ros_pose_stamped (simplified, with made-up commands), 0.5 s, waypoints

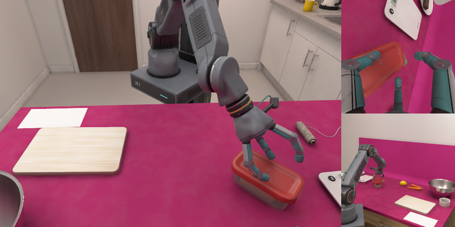R 356 661 113, -8 70 -71, 73 53 43, 83, tips 0 -53 147, 42 24 147, -42 24 146. Camera 820 740 541, -60 -55 -58, -67 74 0
pose: {position: {x: 0.3560, y: 0.6605, z: 0.1134}, orientation: {x: -0.357, y: -0.853, z: -0.332, w: 0.186}}
gripper: {position: 0.0834}
thumb: {thumb_x: 0.0000, thumb_y: -0.0525, thumb_z: 0.1467}
index: {index_x: 0.0416, index_y: 0.0240, index_z: 0.1467}
middle: {middle_x: -0.0421, middle_y: 0.0243, middle_z: 0.1464}

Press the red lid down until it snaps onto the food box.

pose: {position: {x: 0.3555, y: 0.6602, z: 0.1162}, orientation: {x: -0.150, y: -0.926, z: -0.311, w: 0.152}}
gripper: {position: 0.0541}
thumb: {thumb_x: 0.0000, thumb_y: -0.0407, thumb_z: 0.1457}
index: {index_x: 0.0327, index_y: 0.0190, index_z: 0.1449}
middle: {middle_x: -0.0326, middle_y: 0.0189, middle_z: 0.1446}
